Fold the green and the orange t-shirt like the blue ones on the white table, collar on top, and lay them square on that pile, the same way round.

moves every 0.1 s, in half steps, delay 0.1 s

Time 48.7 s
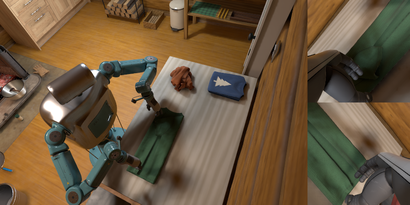C557 R440783333475597508592526470042t515518624i521575625m504575625e380761293 L470782416478596515420474554042t515482624i521424625m504424625e470753491

B517531446
B519534439
B519534438
B517531443
B514525454
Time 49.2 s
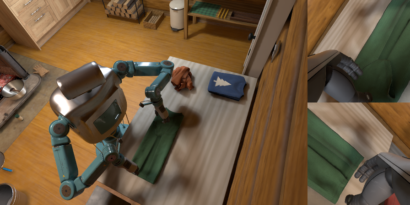C557 R437783327477597513584526452042t515518624i521575625m504575625e370761300 L483783402482596519433474569042t515482624i521424625m504424625e498753476

B509516470
B503506488
hold
hold
hold
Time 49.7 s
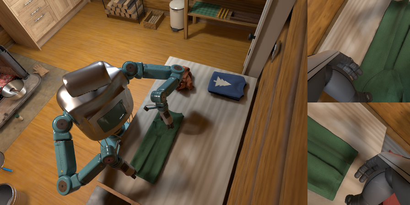C557 R435783325479596515578526444042t515518624i521575625m504575625e365761304 L488783395484596521440473576042t515482624i521424625m504424625e510753467

hold
hold
hold
R505498514500494498500t500502500i500498500m500499500e505490497 L507498506498504500500t500497500
R511496529499488498500t500506500i500495500m500498500e510480492 L514496512498508500500t500493499i500503500m500501500
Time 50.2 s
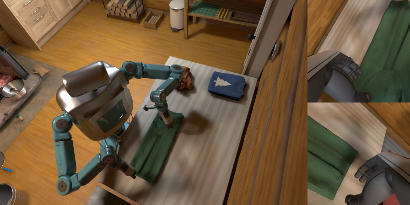C557 R435783325479597515579526444042t515519624i521575625m504575625e365761304 L488783395484596521440474576042t515482624i521424625m504424625e510753467

R517494547499480496500t500502500i500498500m500499500e519470490 L521494517496512499500t500499500i500501500
R522492561499474494500t500499500i500501500e530478497 L524494520495516497500t500502500
R527492574499470494500e544494506 L529494524493520496500
R530492581498468491500 L533492526493522496500
R531494584498466491500 L533494526492522498500
